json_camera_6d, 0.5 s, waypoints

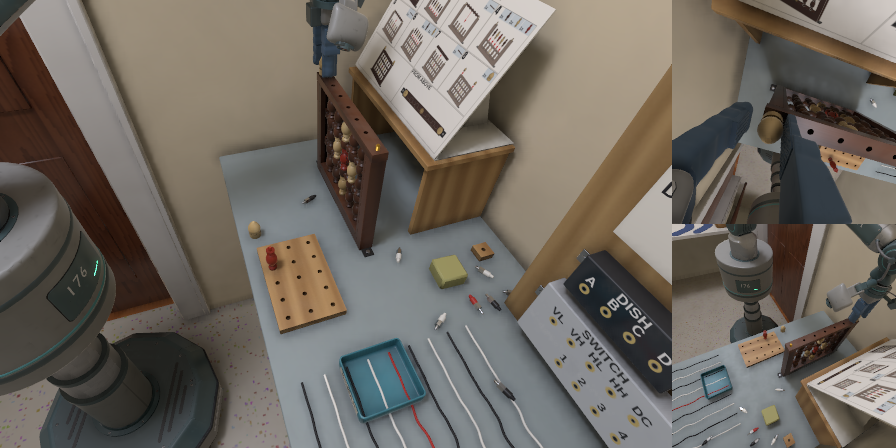R -17 -342 844, -4 67 74, 36 70 -62, 40. Camera 690, 4 -67 -74
{"arm": {"position": [-0.017, -0.342, 0.844], "rotation": [0.932, -0.244, 0.268, 0.361, 0.698, -0.619], "gripper": 0.040}}

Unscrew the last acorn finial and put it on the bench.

{"arm": {"position": [-0.032, -0.342, 0.843], "rotation": [0.840, 0.424, -0.338, -0.541, 0.607, -0.583], "gripper": 0.040}}
